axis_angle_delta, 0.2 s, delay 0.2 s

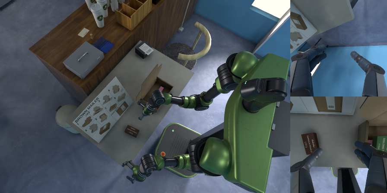R 454 21 920, 28 -2 -96, -6 -100 1, 81, tips 0 -50 146, 12 48 147, -12 49 147. L 371 420 964, 63 18 -76, -62 70 -35, 61, tips 0 40 145, 12 -39 146, -12 -39 146. Base. Camera 309 392 2170, 14 -36 -92, -90 -44 4

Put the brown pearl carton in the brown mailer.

right position: 1.7 11.0 -0.4; rotation: 0.11 0.69 0.71 4.6; gripper: 8.2; thumb: 0.0 0.0 0.0; index: 0.0 0.0 0.0; middle: 0.0 0.0 0.0
left gripper: 6.2; thumb: 0.0 0.0 0.0; index: 0.0 0.1 0.0; middle: 0.0 0.0 0.0
